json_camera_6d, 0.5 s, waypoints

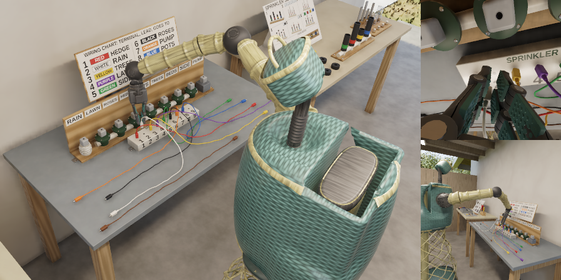R -325 -97 1997, 4 92 40, 96 -15 25, 12. Base. Camera 1355, 5 -76 -65
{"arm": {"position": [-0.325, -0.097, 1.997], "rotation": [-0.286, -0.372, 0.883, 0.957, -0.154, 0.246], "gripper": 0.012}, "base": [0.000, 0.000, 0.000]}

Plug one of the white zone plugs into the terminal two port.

{"arm": {"position": [-0.325, -0.092, 2.001], "rotation": [-0.285, -0.371, 0.884, 0.957, -0.152, 0.245], "gripper": 0.000}, "base": [0.000, 0.000, 0.000]}
